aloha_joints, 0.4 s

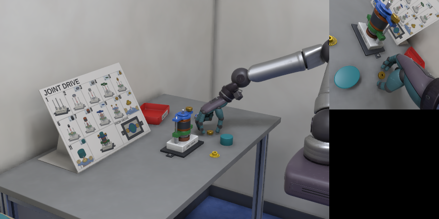R joints 76 60 77 107 -50 35 -20, 525 -86 21, 0 0 -100, 82 57 0, 41, tips 15 18 124, 24 75 125, 6 75 125, -10 40 66, -21 39 59. Torso joints 601. Base. Camera -253 1469 749, 50 -79 -35, -84 -54 0
[1.320, 1.039, 1.348, 1.864, -0.877, 0.609, -0.347, 0.43, 0.015, 0.018, 0.124, 0.024, 0.075, 0.125, 0.006, 0.075, 0.125, -0.010, 0.040, 0.066, -0.021, 0.039, 0.059, 0.601, 0.000, 0.000, 0.000]

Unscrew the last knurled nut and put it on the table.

[1.365, 0.942, 1.472, 1.825, -0.773, 0.717, -0.322, 0.43, 0.015, 0.019, 0.124, 0.024, 0.075, 0.125, 0.006, 0.075, 0.125, -0.010, 0.040, 0.065, -0.021, 0.039, 0.059, 0.601, 0.000, 0.000, 0.000]
